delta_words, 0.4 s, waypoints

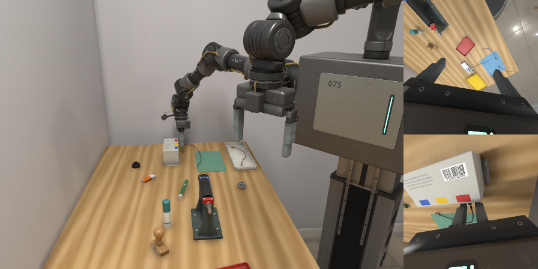R -100 583 1396, 2 97 -24, -8 24 97, 19. L 126 248 600, 0 100 0, 71 0 -71, 110. Base. Camera 635, 0 36 93, 100 0 0

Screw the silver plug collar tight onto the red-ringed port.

R right 1 near 4 tipaway 39 tipleft 3 close 6 L right 1 near 2 tipaway 0 B499500500
